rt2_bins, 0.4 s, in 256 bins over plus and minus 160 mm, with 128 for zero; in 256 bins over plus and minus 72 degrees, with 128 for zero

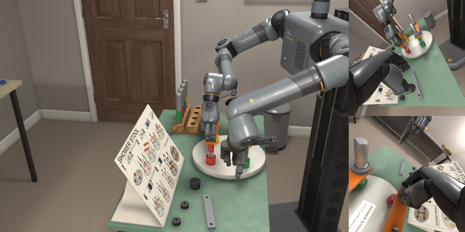R 478 75 164, -1 0 -100, 39 92 -1, 29, tips 17 26 123, 26 70 124, 6 72 124, -14 43 56. L 485 399 232, 0 0 -100, 0 100 0, 49, tips 17 -14 123, 27 -79 125, 6 -79 125, -13 -40 67. Base. Camera 801 1314 916, -12 -88 -46, -99 15 -3

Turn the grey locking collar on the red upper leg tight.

0 128 129 127 128 128 89 218 128 126 129 128 129 128 128 129 128 128 128 128 128 128 128 128 128 128 125 128 128 128 128 128 128 128 128 128 128 128 128 128 128 128
